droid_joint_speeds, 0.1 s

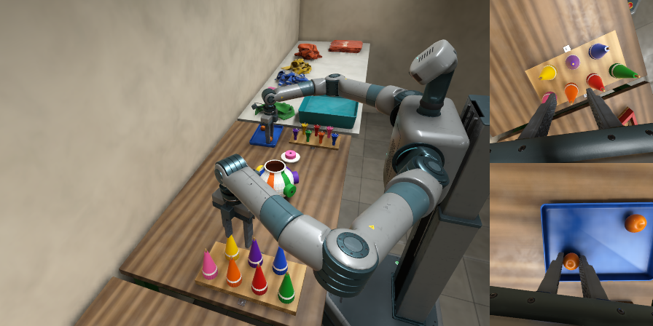R joints 81 46 -87 76 -95 84 37, 697 -393 21, 0 0 -100, -13 -99 0, 31. L joints 112 68 -103 103 -80 95 -71, 546 461 207, 0 0 -100, -96 26 0, 62. Torso joints 651. Base. Camera 285 1012 930, 31 -75 -59, -94 -34 -5

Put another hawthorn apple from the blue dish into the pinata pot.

[0.26, 0.04, 0.07, 0.25, 0.10, 0.32, 0.20, 0.78, 0.00, 0.00, 0.00, 0.00, 0.00, 0.00, 0.00, 0.52, 0.001, 0.000, 0.000, 0.00]
